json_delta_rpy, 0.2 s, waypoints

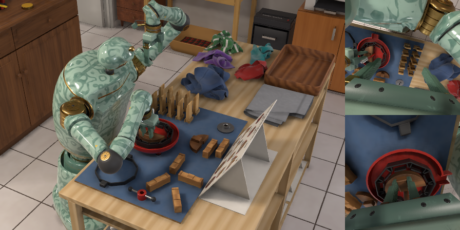R 411 -78 80, 0 21 -98, -100 0 0, 24. L 311 158 330, 0 0 -100, 0 100 0, 110. Base. Camera 1235 -1454 1297, -37 73 -57, 89 46 1

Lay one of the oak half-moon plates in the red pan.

{"right": {"position": {"x": -0.5, "y": -0.1, "z": -9.6}, "rotation": {"roll": 0.1, "pitch": -0.5, "yaw": 0.0}, "grip": 0.00}, "left": {"position": {"x": -0.1, "y": 0.0, "z": -0.2}}, "base": {"forward": -0.4, "left": 0.1, "turn_left": 0.0}}
